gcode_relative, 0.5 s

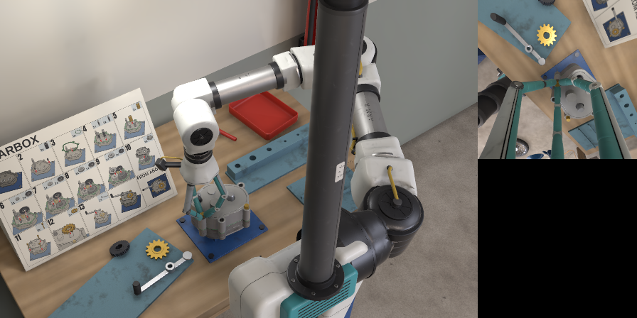R 429 -43 120, 0 0 -100, 45 -90 0, 6, tips 0 -9 199, 8 5 199, -8 5 199. Base. Camera -408 406 1342, 56 -37 -74, -54 -84 1

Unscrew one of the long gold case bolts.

G91 G1 X0.1 Y0.5 Z0.2 A0.1 B0.0 C63.8 S0.0
